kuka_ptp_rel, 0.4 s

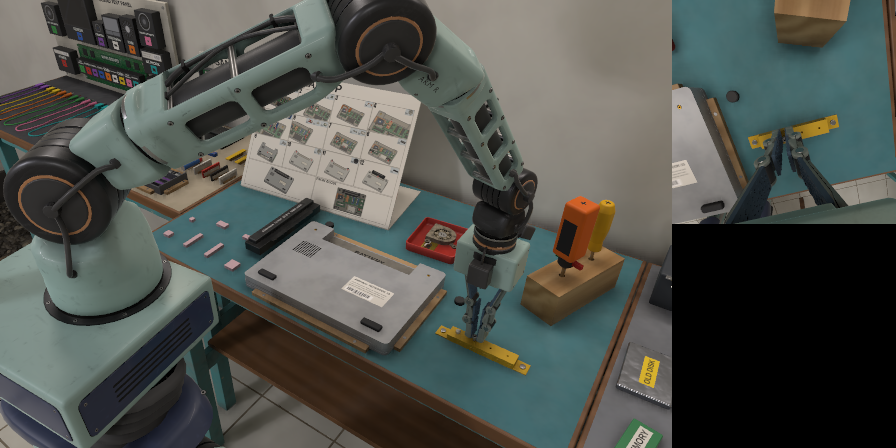R joints 61 59 23 91 -32 37 -15, 413 -379 40, 0 0 -100, -11 -99 0, 7. Torso joints 445. Base. Camera -277 -503 709, 72 41 -56, 49 -87 -2

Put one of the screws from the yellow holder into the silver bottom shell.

PTP_REL {A1 -1.68, A2 -4.96, A3 1.35, A4 4.21, A5 0.91, A6 0.95, A7 3.12}
GRIP(0.0)
SET_torso({t1 -1.6})
